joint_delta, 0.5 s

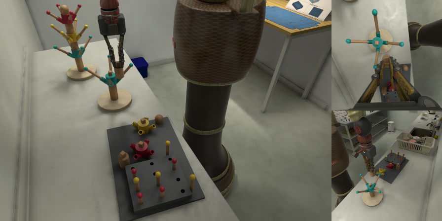R joints -19 18 42 103 2 17 -78, 458 154 249, 1 1 -100, -99 -10 -1, 14. Torso joints 538. Base. Camera 385 1003 697, -11 -75 -65, -99 15 -1

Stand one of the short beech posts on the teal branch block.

R580506475475492548487486 B500500500
